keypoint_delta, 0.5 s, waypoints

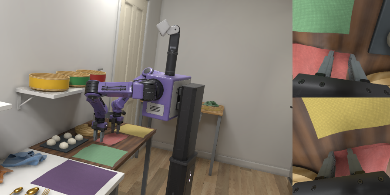R -160 643 1953, 0 100 0, 93 0 -37, 32. L -251 643 1751, 0 100 0, -93 0 36, 38. Base. Camera 1457, 2 18 98, 99 -11 0

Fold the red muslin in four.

R506501497516500495485500507 L507502497520500493479500509 B500500500
